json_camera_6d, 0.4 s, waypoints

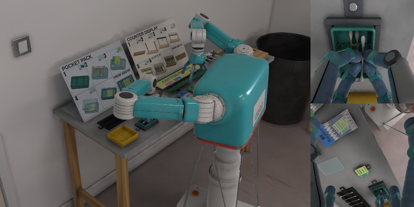R 208 -146 2094, 0 84 54, -46 48 -75, 126, tips 0 -73 123, 72 0 123, 0 72 123, -72 0 123. L -34 77 2030, 0 84 55, 100 -3 4, 8, tips 0 11 123, 10 0 122, 0 -10 122, -10 0 122. Base. Camera 2000, 0 -84 -54
{"right": {"position": [0.208, -0.146, 2.094], "rotation": [0.886, 0.250, -0.390, -0.463, 0.479, -0.746], "gripper": 0.126, "thumb": [0.000, -0.073, 0.123], "index": [0.072, 0.000, 0.123], "middle": [0.000, 0.072, 0.123], "ring": [-0.072, 0.000, 0.123]}, "left": {"position": [-0.034, 0.077, 2.030], "rotation": [-0.045, -0.546, 0.837, 0.999, -0.028, 0.035], "gripper": 0.008, "thumb": [0.000, 0.011, 0.123], "index": [0.010, 0.000, 0.122], "middle": [0.000, -0.010, 0.122], "ring": [-0.010, 0.000, 0.122]}, "base": [0.000, 0.000, 0.000]}

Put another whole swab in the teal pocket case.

{"right": {"position": [0.208, -0.146, 2.094], "rotation": [0.886, 0.250, -0.390, -0.463, 0.479, -0.746], "gripper": 0.126, "thumb": [0.000, -0.073, 0.123], "index": [0.072, 0.000, 0.123], "middle": [0.000, 0.072, 0.123], "ring": [-0.072, 0.000, 0.123]}, "left": {"position": [-0.034, 0.077, 2.030], "rotation": [-0.044, -0.547, 0.836, 0.999, -0.027, 0.035], "gripper": 0.012, "thumb": [0.000, 0.013, 0.123], "index": [0.013, 0.000, 0.123], "middle": [0.000, -0.013, 0.123], "ring": [-0.013, 0.000, 0.123]}, "base": [0.000, 0.000, -0.001]}
